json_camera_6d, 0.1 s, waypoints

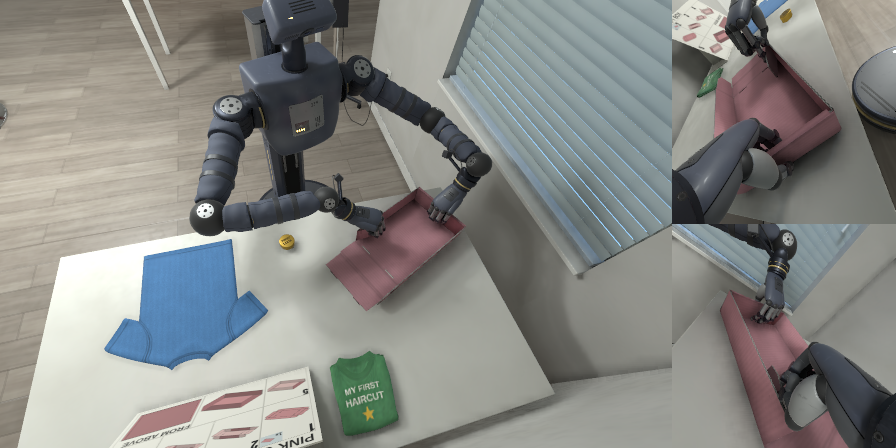R 125 19 991, 26 54 80, 96 -6 -28, 0, tips 21 44 80, 17 51 125, 6 43 74, -10 40 66, -22 39 60. L 355 -41 1084, 4 47 88, 77 -57 26, 5, tips 16 -41 123, 21 -61 124, 4 -61 124, -12 -61 121, -27 -61 109. Base. Camera 1677, 5 -53 -85
{"right": {"position": [0.125, 0.019, 0.991], "rotation": [0.105, -0.838, 0.535, 0.959, -0.057, -0.277], "gripper": 0.000, "thumb": [0.021, 0.044, 0.080], "index": [0.017, 0.051, 0.125], "middle": [0.006, 0.043, 0.074], "ring": [-0.010, 0.040, 0.066], "little": [-0.022, 0.039, 0.060]}, "left": {"position": [0.355, -0.041, 1.084], "rotation": [-0.631, -0.673, 0.386, 0.775, -0.574, 0.264], "gripper": 0.005, "thumb": [0.016, -0.041, 0.123], "index": [0.021, -0.061, 0.124], "middle": [0.004, -0.061, 0.124], "ring": [-0.012, -0.061, 0.121], "little": [-0.027, -0.061, 0.109]}, "base": [0.000, 0.000, 0.000]}

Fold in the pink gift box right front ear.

{"right": {"position": [0.121, 0.045, 0.976], "rotation": [0.106, -0.839, 0.534, 0.959, -0.055, -0.277], "gripper": 0.000, "thumb": [0.021, 0.044, 0.081], "index": [0.017, 0.050, 0.126], "middle": [0.007, 0.044, 0.075], "ring": [-0.010, 0.040, 0.066], "little": [-0.022, 0.039, 0.060]}, "left": {"position": [0.356, -0.038, 1.088], "rotation": [-0.631, -0.673, 0.386, 0.774, -0.576, 0.261], "gripper": 0.000, "thumb": [0.019, -0.053, 0.118], "index": [0.021, -0.055, 0.123], "middle": [0.004, -0.059, 0.123], "ring": [-0.012, -0.060, 0.121], "little": [-0.027, -0.061, 0.109]}, "base": [0.000, 0.000, 0.001]}
